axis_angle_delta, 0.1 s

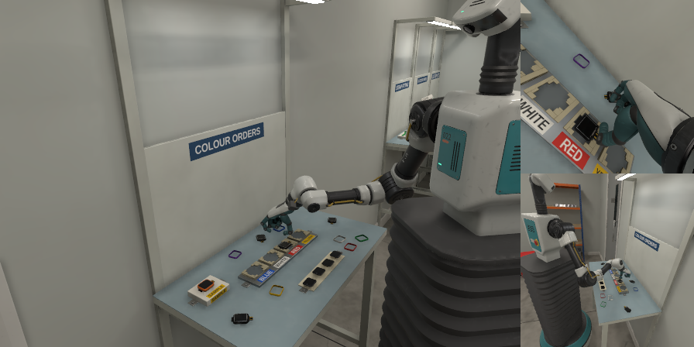R 408 -448 50, 0 0 -100, 89 -46 0, 30, tips 16 16 107, 16 78 107, 6 44 74, -10 41 66, -22 40 60. Base. Camera 554 701 694, -7 -94 -33, -100 9 -4

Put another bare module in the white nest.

position: 2.9 -3.4 0.0; rotation: 0.01 0.00 1.00 16.0; gripper: 3.0; thumb: 0.0 0.0 0.0; index: 0.0 0.0 0.0; middle: 0.0 0.0 0.0; ring: 0.0 0.0 0.0; little: 0.0 0.0 -0.1
base: 0.0 0.0 0.0
